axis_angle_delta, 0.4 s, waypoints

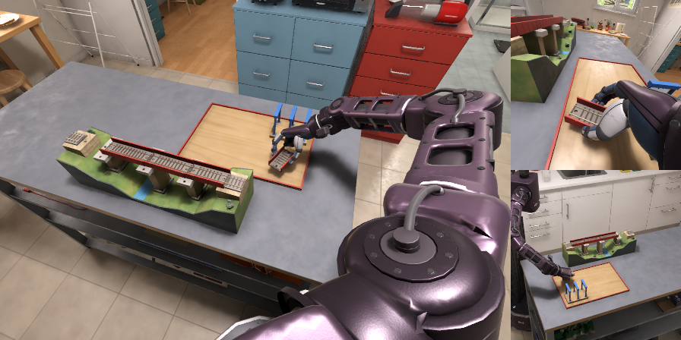R 432 -390 55, -13 49 -86, 97 25 0, 39, tips 12 13 104, 20 65 105, 5 66 105, -8 34 48, -18 35 43. Base. Head -37 53. Camera 110 -49 599, 48 -36 -80, -60 -80 0

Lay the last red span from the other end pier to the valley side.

position: 4.4 6.2 6.3; rotation: -0.01 0.01 -1.00 11.0; gripper: 2.4; thumb: 0.1 1.9 -0.4; index: -0.1 -1.0 -0.1; middle: 0.0 -0.9 -0.2; ring: -0.1 0.2 -0.1; little: 0.0 0.0 0.0
base: 0.0 0.0 0.0
